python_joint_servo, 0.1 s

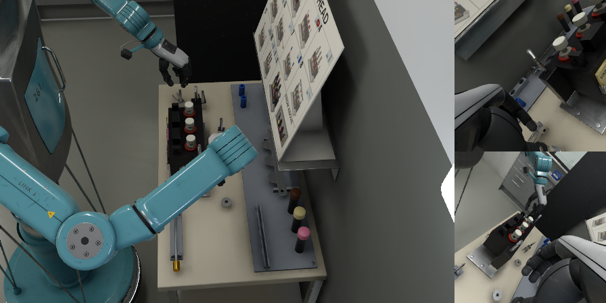R joints 63 39 -47 83 93 -86 -55, 505 -194 218, 0 0 -100, 1 100 0, 32, tips 15 23 124, 24 70 125, 7 71 125. L joints 27 56 -47 127 27 -65 46, 420 218 106, 3 -1 -100, -97 26 -3, 11, tips 15 -28 125, 15 -64 125, 6 -43 75. Torso joints 360. Base. Camera 447 -846 1075, 7 64 -77, 100 -9 2
right.servo_j([1.108, 0.682, -0.820, 1.450, 1.625, -1.500, -0.965])
right.gripper.move(0.032)
right.move_thumb(0.015, 0.023, 0.124)
right.move_index(0.024, 0.070, 0.125)
right.move_middle(0.007, 0.071, 0.125)
left.servo_j([0.480, 0.978, -0.815, 2.212, 0.476, -1.136, 0.799])
left.gripper.move(0.011)
left.move_thumb(0.015, -0.028, 0.125)
left.move_index(0.015, -0.064, 0.125)
left.move_middle(0.006, -0.043, 0.075)
torso.move(0.360)
base.move(0.000, 0.000, 0.000)

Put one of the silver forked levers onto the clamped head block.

right.move_index(0.024, 0.071, 0.125)
right.move_middle(0.007, 0.070, 0.125)
left.servo_j([0.483, 0.962, -0.811, 2.182, 0.468, -1.169, 0.824])
left.gripper.move(0.009)
left.move_thumb(0.015, -0.030, 0.124)
left.move_index(0.015, -0.065, 0.125)
left.move_middle(0.006, -0.043, 0.074)
